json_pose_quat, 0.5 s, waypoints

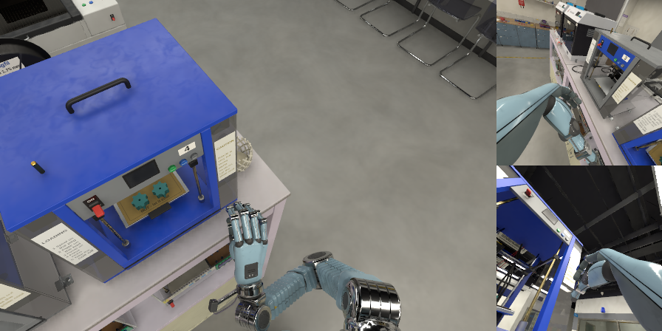R 345 -345 92, 49 -84 -24, -8 -32 94, 29, tips 16 67 126, 25 112 127, 6 113 127, -11 113 122, -27 116 106. L 474 61 264, 15 -78 -61, -81 -45 38, 108, tips 16 -23 126, 25 -155 127, 7 -155 127, -11 -156 122, -28 -156 103. Camera 271 -53 840, 7 -51 -86, -99 -17 2
{"right": {"position": [0.345, -0.345, 0.092], "rotation": [0.573, 0.779, 0.114, 0.228], "gripper": 0.029, "thumb": [0.016, 0.067, 0.126], "index": [0.025, 0.112, 0.127], "middle": [0.006, 0.113, 0.127], "ring": [-0.011, 0.113, 0.122], "little": [-0.027, 0.116, 0.106]}, "left": {"position": [0.474, 0.061, 0.264], "rotation": [0.357, 0.810, -0.383, 0.263], "gripper": 0.108, "thumb": [0.016, -0.023, 0.126], "index": [0.025, -0.155, 0.127], "middle": [0.007, -0.155, 0.127], "ring": [-0.011, -0.156, 0.122], "little": [-0.028, -0.156, 0.103]}}

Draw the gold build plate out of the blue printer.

{"right": {"position": [0.452, -0.245, 0.166], "rotation": [0.416, 0.842, 0.308, 0.152], "thumb": [0.016, 0.066, 0.126], "little": [-0.027, 0.115, 0.106]}, "left": {"position": [0.473, 0.061, 0.264], "rotation": [0.358, 0.810, -0.384, 0.263]}}
